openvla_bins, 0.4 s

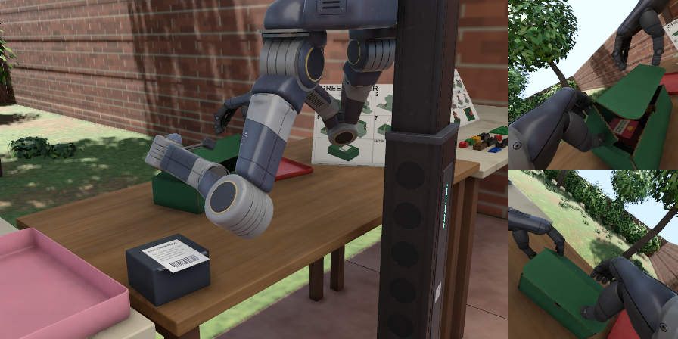R -67 -100 1380, -26 92 29, -89 -35 29, 59, tips 15 10 124, 21 83 125, 4 83 125, -12 84 122, -28 86 109. L -197 -15 1309, 6 55 83, 24 80 -55, 48, tips 14 -14 124, 21 -80 126, 4 -75 125, -13 -72 122, -27 -74 109. Base. Camera 1255, -3 -96 -28

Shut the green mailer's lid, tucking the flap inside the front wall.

110 149 124 141 134 125 154 128 128 128 128 128 128 128 128 128 128 128 128 128 128 128 127 128 128 128 128 128 125 128 128 128 128 128 127 128 128 128 128 128 128 128 128 128 128 128 128
